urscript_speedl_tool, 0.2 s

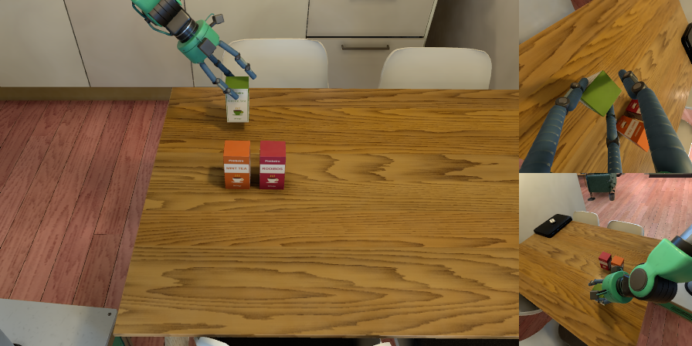R -50 728 1086, 64 77 2, 77 -64 1, 71. Camera 1640, 0 71 71, 100 -1 0

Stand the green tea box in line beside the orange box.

speedl(in_tool([-0.114, -0.133, -0.154, 0.03, -0.05, 0.01]), a=5)
rq_move(118)
